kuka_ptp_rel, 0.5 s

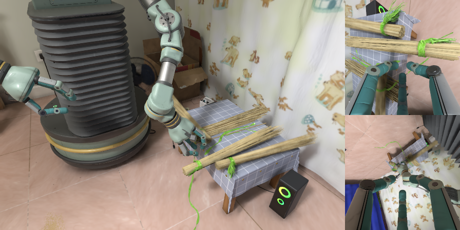R joints 39 51 -52 111 -106 63 92, 449 -120 529, 13 76 -64, -40 63 67, 36, tips 0 -26 147, 22 13 147, -22 13 147. L joints 62 11 -118 50 -148 78 -14, 574 251 283, 22 51 -83, 58 -75 -31, 22, tips 0 19 147, 16 -9 146, -16 -9 146. Torso joints 25. Camera 1063 -102 834, -74 38 -56, 47 88 -2

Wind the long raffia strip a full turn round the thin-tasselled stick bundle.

R: GRIP(36.3)
L: PTP_REL {A1 -3.38, A2 -2.51, A3 -2.33, A4 -7.83, A5 -0.84, A6 -3.54, A7 -5.50}
L: GRIP(22.2)
